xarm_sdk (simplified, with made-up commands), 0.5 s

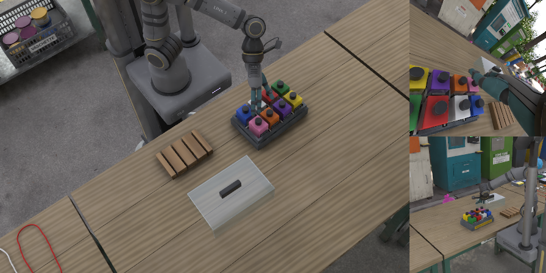R 366 147 130, 0 0 -100, 76 -65 0, 35, tips 61 68 76, 22 114 88, 4 118 96. Base. Camera 1025 -375 1285, -47 23 -85, 57 81 -10
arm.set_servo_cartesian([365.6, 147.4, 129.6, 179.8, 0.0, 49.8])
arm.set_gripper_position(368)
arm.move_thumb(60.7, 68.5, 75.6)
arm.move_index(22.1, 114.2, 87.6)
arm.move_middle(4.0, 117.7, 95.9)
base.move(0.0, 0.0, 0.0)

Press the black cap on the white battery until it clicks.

arm.set_servo_cartesian([365.5, 147.4, 129.6, 179.8, 0.0, 49.8])
arm.set_gripper_position(0)
arm.move_thumb(41.6, 62.4, 74.5)
arm.move_index(14.5, 57.0, 108.1)
arm.move_middle(3.8, 51.5, 94.1)
base.move(0.0, 0.1, 0.0)
